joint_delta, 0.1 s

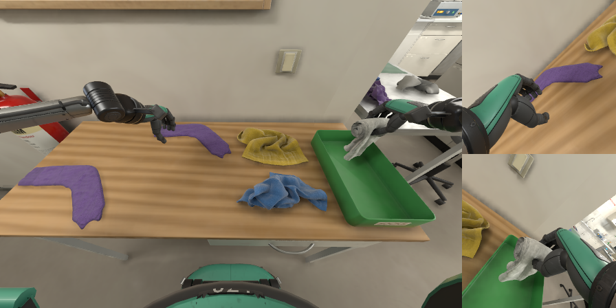R joints -5 62 25 113 58 -60 11, 503 -444 1004, 27 -1 -96, 96 0 27, 15, tips 15 35 123, 21 65 125, 4 64 125, -13 62 122, -28 62 109. L joints 105 67 -107 116 59 -49 49, 532 219 960, 8 -3 -100, -97 21 -8, 44, tips 15 -17 125, 21 -76 125, 4 -76 125, -13 -76 121, -28 -79 109. Torso joints 265. Base. Head 0 43. Camera 127 0 1316, 66 0 -75, 0 -100 0

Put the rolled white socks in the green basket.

R520499466478488538497485t502509497i500494498m500497499r500499500l500501500 L500499500499500500500499t500500500m501500501l500500500 B500500500
